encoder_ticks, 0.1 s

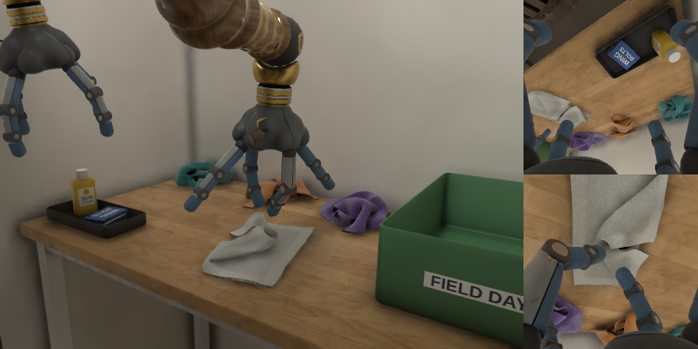R joints 12 -6 -26 91 2 -83 -49, 473 -93 94, 1 9 -100, 45 89 9, 25, tips 0 -22 179, 146 0 157, 0 23 179, -146 0 157. L joints -37 -41 18 131 7 -80 -56, 317 251 226, 21 -1 -98, -17 99 -4, 180, tips 0 100 179, 99 0 179, 0 -99 179, -100 0 179. Torso joints 722. Base. Camera -181 -481 339, 83 50 -25, 52 -86 0
2187,1978,1749,3081,2071,1101,1488,25,0,-22,179,146,0,157,0,23,179,-146,0,157,1625,1578,2249,3536,2128,1141,1411,180,0,100,179,99,0,179,0,-99,179,-100,0,179,722,0,0,2048

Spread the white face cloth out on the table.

2181,1981,1734,3080,2054,1096,1570,25,0,-23,179,145,0,158,0,23,179,-146,0,157,1625,1577,2249,3536,2128,1141,1411,180,0,100,179,100,0,179,0,-100,179,-100,0,179,722,0,0,2048
